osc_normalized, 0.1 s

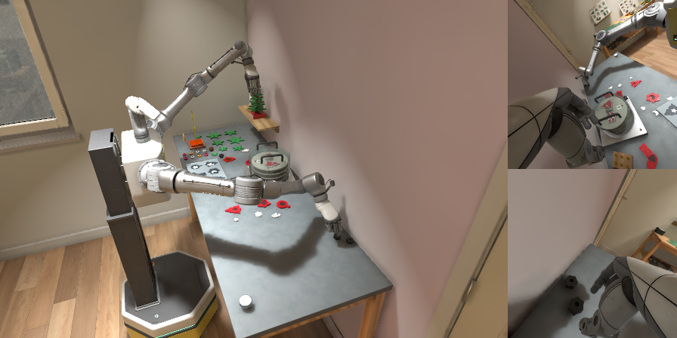R 773 -508 862, 18 1 -98, 2 -100 -1, 29, tips 13 19 134, 16 82 135, 7 47 80, -11 43 71. L 688 305 1258, 1 0 -100, -4 100 0, 38, tips 14 -24 134, 25 -78 136, 7 -78 136, -11 -78 131. Base. Camera 103 -1409 1845, 27 81 -52, 94 -34 -3

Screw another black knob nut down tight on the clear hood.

[0.004, -0.007, 0.000, 0.000, 0.000, 0.000, 0.44, 0.000, 0.000, 0.000, 0.000, 0.000, 0.000, 0.000, 0.000, 0.000, 0.000, 0.000, 0.000, 0.000, 0.000, 0.000, 0.000, 0.000, 0.000, 0.27, 0.000, 0.000, 0.000, 0.000, 0.000, 0.000, 0.000, 0.000, 0.000, 0.000, 0.000, 0.000, 0.000, 0.000, 0.000]
